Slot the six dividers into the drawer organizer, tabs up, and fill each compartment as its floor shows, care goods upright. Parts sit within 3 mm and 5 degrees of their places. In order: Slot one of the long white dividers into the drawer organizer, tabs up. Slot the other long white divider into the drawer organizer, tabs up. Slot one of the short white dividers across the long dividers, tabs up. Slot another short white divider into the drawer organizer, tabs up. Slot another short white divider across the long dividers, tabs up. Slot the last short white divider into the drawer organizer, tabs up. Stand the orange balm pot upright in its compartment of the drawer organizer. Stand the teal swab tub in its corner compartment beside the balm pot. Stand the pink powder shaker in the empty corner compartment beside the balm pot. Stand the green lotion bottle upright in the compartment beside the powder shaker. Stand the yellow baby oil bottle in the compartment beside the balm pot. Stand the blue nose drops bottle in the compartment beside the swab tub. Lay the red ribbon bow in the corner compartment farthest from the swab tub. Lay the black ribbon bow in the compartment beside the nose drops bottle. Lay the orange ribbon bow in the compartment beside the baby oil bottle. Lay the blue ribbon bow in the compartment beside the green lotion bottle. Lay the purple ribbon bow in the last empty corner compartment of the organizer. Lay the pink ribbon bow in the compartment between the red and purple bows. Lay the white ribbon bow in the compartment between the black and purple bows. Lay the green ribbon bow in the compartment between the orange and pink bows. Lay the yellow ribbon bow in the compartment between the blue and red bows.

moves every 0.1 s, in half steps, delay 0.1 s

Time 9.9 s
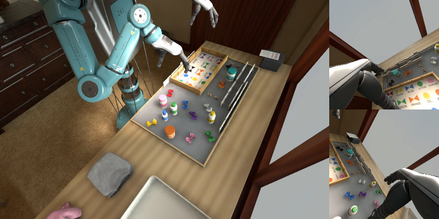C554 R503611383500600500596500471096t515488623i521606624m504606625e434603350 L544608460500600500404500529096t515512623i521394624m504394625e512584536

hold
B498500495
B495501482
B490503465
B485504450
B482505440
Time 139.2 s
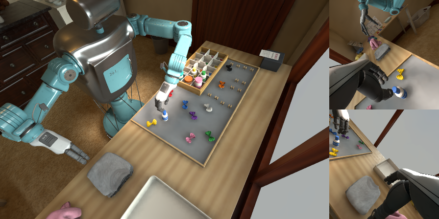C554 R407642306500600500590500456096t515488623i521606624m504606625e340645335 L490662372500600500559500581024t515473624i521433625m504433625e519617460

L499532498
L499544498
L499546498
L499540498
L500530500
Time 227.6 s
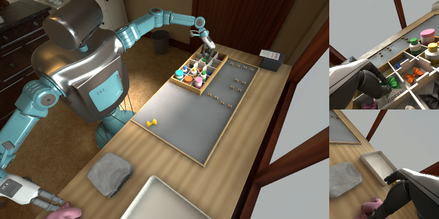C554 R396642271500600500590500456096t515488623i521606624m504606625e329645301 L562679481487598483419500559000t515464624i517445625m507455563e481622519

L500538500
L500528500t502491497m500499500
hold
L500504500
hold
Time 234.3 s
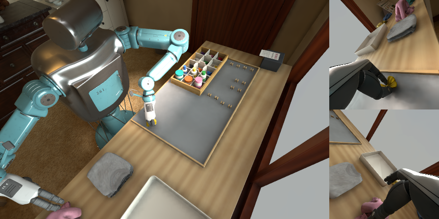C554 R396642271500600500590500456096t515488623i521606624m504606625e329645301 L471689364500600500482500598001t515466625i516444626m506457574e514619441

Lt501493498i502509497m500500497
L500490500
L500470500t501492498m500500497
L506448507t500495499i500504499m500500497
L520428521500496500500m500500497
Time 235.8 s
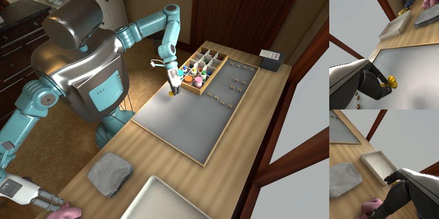C554 R396642271500600500590500456096t515488623i521606624m504606625e329645301 L509667403500600500456500590000t515465624i516445626m506455565e503611498

L581488584500484500500t501490497i501510496
L583490583502484499500i502511496m500500498
L583490583502482499500
L581490584502482499500i502510497
L581488584502482499500
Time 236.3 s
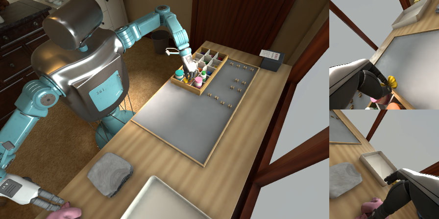C554 R396642271500600500590500456096t515488623i521606624m504606625e329645301 L530664425500600500443500582000t515465624i517446626m506455563e490617513

L581488584500484500500
L581488584500484500500
L581490584502482499500
L583492583502482499500
L583494583500482500500
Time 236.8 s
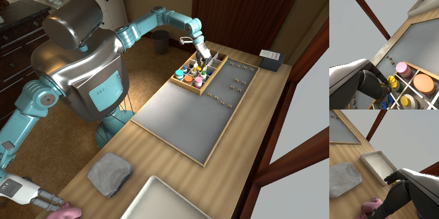C554 R396642271500600500590500456096t515488623i521606624m504606625e329645301 L552661447499600500431500572000t515465624i517446626m506455563e486618516

L581500584499482498500
L580508582501484498500
L577524577502484499500
L568544569502486499500
L549554551502488499500
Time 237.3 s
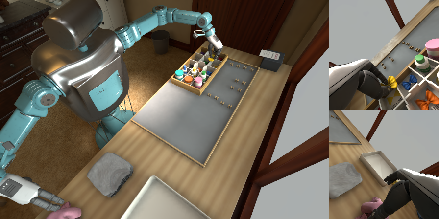C554 R396642271500600500590500456096t515488623i521606624m504606625e329645301 L572666468499600500421500561000t515465624i517446626m506455563e489617513

L526550528
L509536510
L503518503t502493498i501507497
L500506500499500498500t502496499i500504498m500500501
Lm500500502
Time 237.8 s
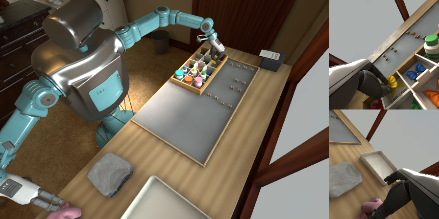C554 R396642271500600500590500456096t515488623i521606624m504606625e329645301 L576674471500600500419500559000t516465624i517445626m506455563e491618512

Lm500500503
hold
hold
L502516499
L504534499
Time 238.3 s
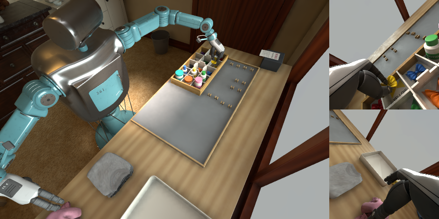C554 R396642271500600500590500456096t515488623i521606624m504606625e329645301 L575675471500600500419500559000t516465624i516445626m506455566e491618512

L502546499
L502546499
L500538500
L500526500
L500514500
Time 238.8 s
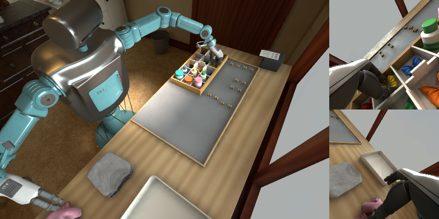C554 R396642271500600500590500456096t515488623i521606624m504606625e329645301 L576685471500600500419500559000t516466624i516445626m506455566e492619510

hold
Lt500495499m500501501
hold
Lt500494498i501506498
Lt500497499i500503499m500500499
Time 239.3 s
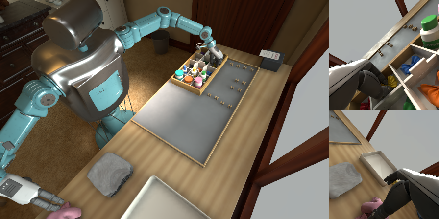C554 R396642271500600500590500456096t515488623i521606624m504606625e329645301 L576686471500600500419500559000t516465624i516445626m506456567e493619510

L500498500t501500500i500501500
L500496500t501501500i500499500m500499500
L500494500t501502500i500498500
L500492500t500502500i500497500
L500490500t500503500i500497500
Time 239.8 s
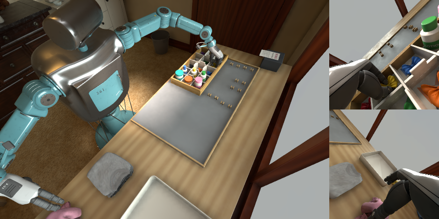C554 R396642271500600500590500456096t515488623i521606624m504606625e329645301 L576685471500600500419500559003t516468624i516443626m506455567e492619510

L500480500t499509500i499490500m500500502
L500468500t499513500i499482499m500502504
L500444500t499517500i499475499m500501505
L500418500t500518500i500473498m500501504
L495398497i500480499m500500503
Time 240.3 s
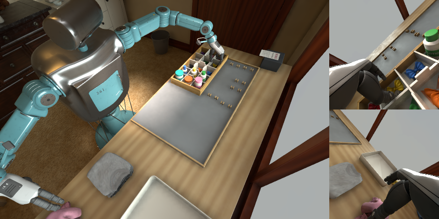C554 R396642271500600500590500456096t515488623i521606624m504606625e329645301 L576673471500600500419500559033t515486624i515418625m506457572e491618512

L486390495t500506500i500495500m500500502
L461402486501504502500i500503501
L427428474501510502500
L400456467500514500500i500503501m500500501
L388476462500514500500e448520539
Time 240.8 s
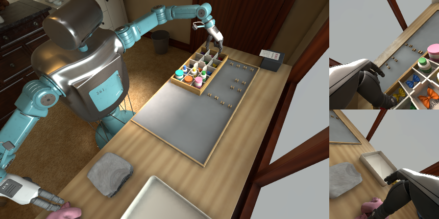C554 R396642271500600500590500456096t515488623i521606624m504606625e329645301 L562651467500600500423500564041t515492624i515414625m506457574e484617518

L390488461501514502500e451522534
L394492462499514502500e455520527
L411492468499512502500e464516520
L435496476499508502500
L465500485499506502500
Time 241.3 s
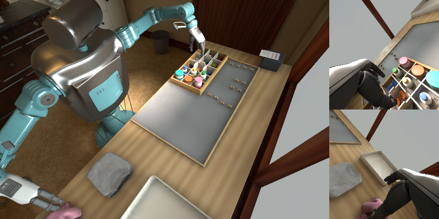C554 R396642271500600500590500456096t515488623i521606624m504606625e329645301 L538648458501600500430500571041t515492624i515415625m506457574e473622524

L486500493
hold
L499502498
hold
hold
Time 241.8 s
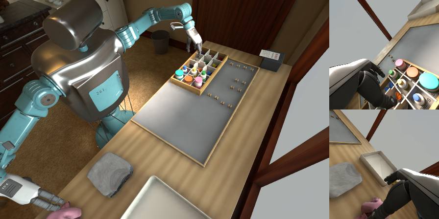C554 R396642271500600500590500456096t515488623i521606624m504606625e329645301 L536648457500600500431500572041t515492624i515415625m506457574e472622524

hold
hold
hold
hold
hold
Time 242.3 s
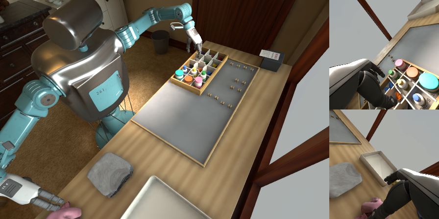C554 R396642271500600500590500456096t515488623i521606624m504606625e329645301 L536648457500600500431500572041t515492624i515415625m506457574e472622524

hold
hold
hold
hold
hold
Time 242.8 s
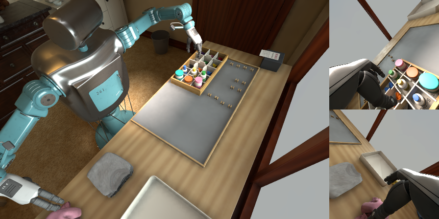C554 R396642271500600500590500456096t515488623i521606624m504606625e329645301 L536648457500600500431500572041t515492624i515415625m506457574e472622524

done
